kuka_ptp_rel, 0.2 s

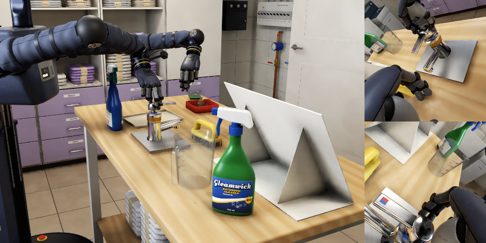R joints 108 8 -109 91 82 -101 137, 536 -44 1029, 0 0 -100, 53 -85 0, 38, tips 15 19 124, 24 72 125, 6 71 125, -10 43 56, -22 42 51. L joints 89 25 -78 43 118 -91 -80, 644 171 1053, 0 0 -100, 18 98 0, 38, tips 15 -21 124, 24 -73 126, 6 -73 125, -10 -40 66, -22 -39 60. Torso joints 712. Base. Camera 743 -1386 1382, -7 95 -30, 100 8 0

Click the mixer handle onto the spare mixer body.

R: PTP_REL {A1 0.27, A2 -0.25, A3 -0.71, A4 -0.02, A5 0.37, A6 0.66, A7 0.21}
R: GRIP(22.9)
L: PTP_REL {A1 0.01, A2 -0.04, A3 0.00, A4 -0.10, A5 0.00, A6 -0.03, A7 -0.05}
L: GRIP(37.5)
